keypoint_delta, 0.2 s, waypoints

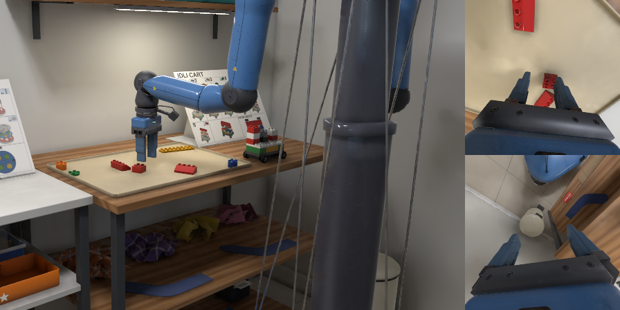R 457 372 1887, 0 100 0, -100 0 -1, 94. L -245 434 1657, 1 100 0, -41 0 -91, 48. Base. Camera 487, 1 25 97, 100 -4 0

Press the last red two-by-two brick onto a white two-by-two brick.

R500500500 L483503489499501499496501501 B500500500
